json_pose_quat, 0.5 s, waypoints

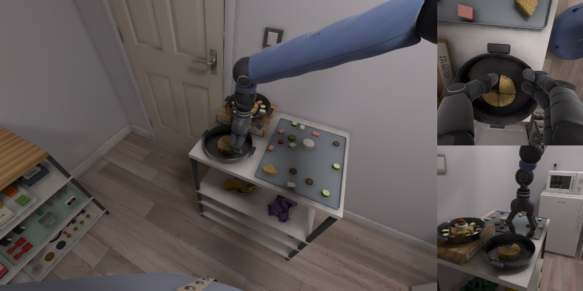R 722 128 85, 1 0 -100, -99 13 -1, 48, tips 0 -36 177, 15 35 178, -15 35 178. Camera 132 25 740, 63 22 -75, 32 -95 0
{"arm": {"position": [0.722, 0.128, 0.085], "rotation": [0.003, -0.660, 0.751, -0.003], "gripper": 0.048, "thumb": [0.000, -0.036, 0.177], "index": [0.015, 0.035, 0.178], "middle": [-0.015, 0.035, 0.178]}}

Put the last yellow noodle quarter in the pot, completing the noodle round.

{"arm": {"position": [0.682, -0.025, 0.085], "rotation": [-0.001, -0.625, 0.781, -0.001], "gripper": 0.049}}
